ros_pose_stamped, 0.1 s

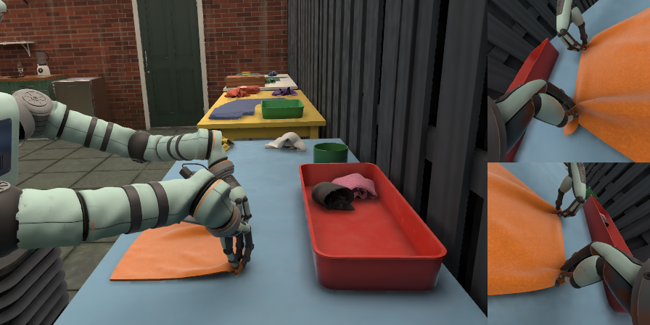R 662 -90 18, 0 1 -100, 53 85 1, 0, tips 13 35 103, 17 46 105, 4 45 105. L 647 87 19, 0 0 -100, -74 67 0, 2, tips 13 -34 103, 17 -48 104, 3 -49 105. Base. Camera 720 -766 425, -5 96 -29, 100 4 -4
right_pose: {position: {x: 0.6617, y: -0.0904, z: 0.0179}, orientation: {x: -0.275, y: -0.961, z: -0.003, w: 0.001}}
right_gripper: {position: 0.0000}
right_thumb: {thumb_x: 0.0125, thumb_y: 0.0349, thumb_z: 0.1032}
right_index: {index_x: 0.0175, index_y: 0.0456, index_z: 0.1049}
right_middle: {middle_x: 0.0036, middle_y: 0.0454, middle_z: 0.1046}
left_pose: {position: {x: 0.6467, y: 0.0871, z: 0.0188}, orientation: {x: -0.404, y: 0.915, z: 0.001, w: 0.003}}
left_gripper: {position: 0.0018}
left_thumb: {thumb_x: 0.0129, thumb_y: -0.0338, thumb_z: 0.1027}
left_index: {index_x: 0.0169, index_y: -0.0475, index_z: 0.1044}
left_middle: {middle_x: 0.0034, middle_y: -0.0489, middle_z: 0.1046}
base: {forward: 0.0000, left: 0.0000, turn_left: 0.000}

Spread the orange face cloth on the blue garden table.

right_pose: {position: {x: 0.6628, y: -0.0915, z: 0.0171}, orientation: {x: -0.276, y: -0.961, z: -0.003, w: 0.001}}
right_thumb: {thumb_x: 0.0149, thumb_y: 0.0535, thumb_z: 0.0943}
right_index: {index_x: 0.0169, index_y: 0.0323, index_z: 0.0983}
right_middle: {middle_x: 0.0041, middle_y: 0.0382, middle_z: 0.1012}
left_pose: {position: {x: 0.6468, y: 0.0895, z: 0.0175}, orientation: {x: -0.402, y: 0.915, z: 0.001, w: 0.003}}
left_gripper: {position: 0.0000}
left_thumb: {thumb_x: 0.0154, thumb_y: -0.0514, thumb_z: 0.0952}
left_index: {index_x: 0.0168, index_y: -0.0352, index_z: 0.0994}
left_middle: {middle_x: 0.0034, middle_y: -0.0424, middle_z: 0.1014}
